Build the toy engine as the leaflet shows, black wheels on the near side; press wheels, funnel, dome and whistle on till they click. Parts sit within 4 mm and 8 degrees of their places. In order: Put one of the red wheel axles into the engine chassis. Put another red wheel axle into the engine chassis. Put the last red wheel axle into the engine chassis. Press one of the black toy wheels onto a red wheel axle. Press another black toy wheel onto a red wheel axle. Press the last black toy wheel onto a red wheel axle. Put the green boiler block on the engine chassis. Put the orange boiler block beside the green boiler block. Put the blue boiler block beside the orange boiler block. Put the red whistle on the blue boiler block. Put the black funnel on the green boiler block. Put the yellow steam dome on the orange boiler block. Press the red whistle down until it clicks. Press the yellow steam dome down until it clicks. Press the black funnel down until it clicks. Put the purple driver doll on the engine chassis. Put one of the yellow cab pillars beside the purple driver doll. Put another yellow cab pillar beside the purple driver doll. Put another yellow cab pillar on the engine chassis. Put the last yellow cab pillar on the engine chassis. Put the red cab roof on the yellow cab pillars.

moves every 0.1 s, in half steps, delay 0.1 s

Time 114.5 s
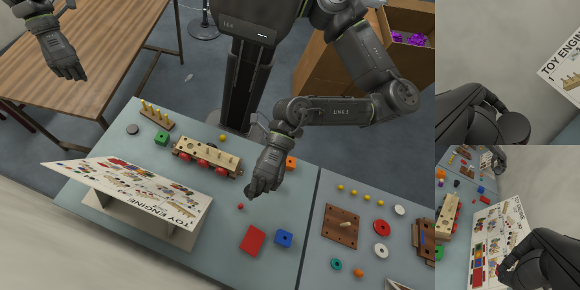C562 R418608355499600500555501416000t511535604i516543606m506537557r492535551l482533546e409578446 L530623286486590458540544580027t512489604i512436605m505462553r492464548l481465544e618602340

hold
hold
hold
hold
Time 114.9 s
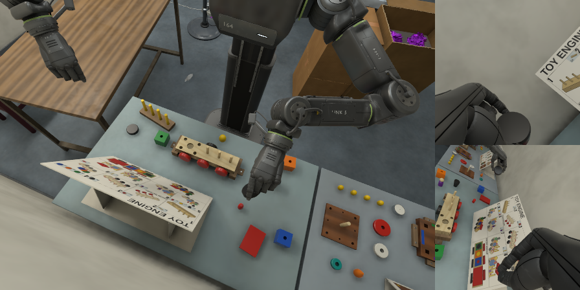C562 R415609356500600500555500416000t511535604i516543606m506537557r492535551l482533546e409578446 L527623287487590458541544580027t512489604i512436605m505462553r492464548l481465544e618602340

hold
hold
hold
L498502516494512491500
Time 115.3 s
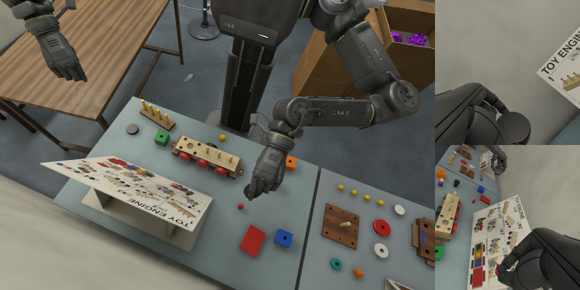C562 R416609356500600500555500416000t511535604i516543606m506537557r492535551l482533546e409578446 L528623286487590458541544580027t512489604i512436605m505462553r492464548l481465544e618602340

R507500500 L499504529489524480500t501491499
R529516491501498498500 L498510540487532474500
R553532481502494497500 L499516546485532472500
R568546473505492496500 L496524551485532472500
